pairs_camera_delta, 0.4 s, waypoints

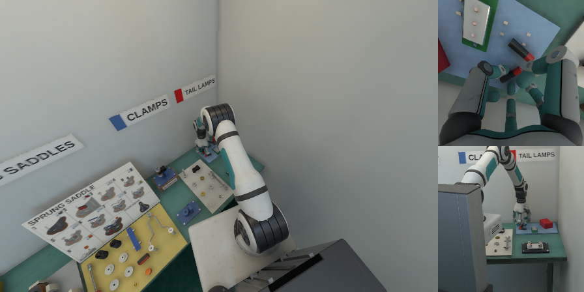R -116 31 1094, 0 65 76, -97 18 -15, 27, tips 0 -20 146, 26 -9 108, 13 18 147, -13 18 147, -26 -9 109. Base. Camera 1737, 0 -65 -76

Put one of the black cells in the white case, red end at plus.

position x=+0 y=+4 z=+4 rotation rx=+0.2 ry=-0.1 rz=+0.1 thumb thumb_x=+0 thumb_y=+1 thumb_z=+0 index index_x=+1 index_y=+0 index_z=+0 middle middle_x=+0 middle_y=-1 middle_z=+0 ring ring_x=+0 ring_y=-1 ring_z=+0 little little_x=+0 little_y=+0 little_z=+0 | base forward=+0 left=+1 turn_left=+0.0
